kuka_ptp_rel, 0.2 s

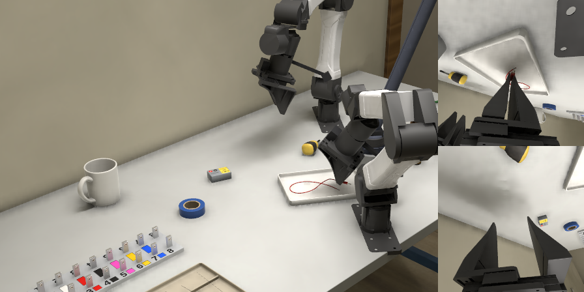R joints 53 -9 110 66 105 44, 225 -102 135, 35 3 -94, -13 99 -1, 58. L joints 85 -45 155 44 111 49, 107 138 32, 40 -38 -83, 54 83 -11, 4. Camera 417 1613 858, -1 -90 -44, -100 3 -4

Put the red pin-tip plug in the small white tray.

L: PTP_REL {A1 0.01, A2 0.00, A3 0.00, A4 -0.38, A5 0.16, A6 0.39}
L: GRIP(0.0)
